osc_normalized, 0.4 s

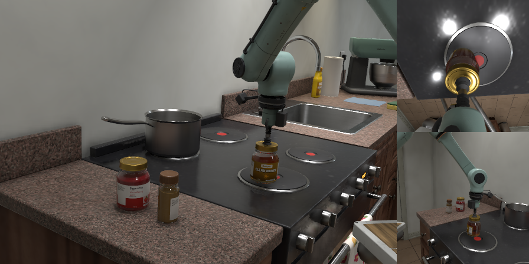R 420 -579 106, 1 0 -100, -59 -81 0, 0. Camera 799 440 411, -18 -95 -25, -98 17 5

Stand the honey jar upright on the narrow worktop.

[-0.004, -0.003, 0.256, 0.000, 0.000, 0.000, 1.00]
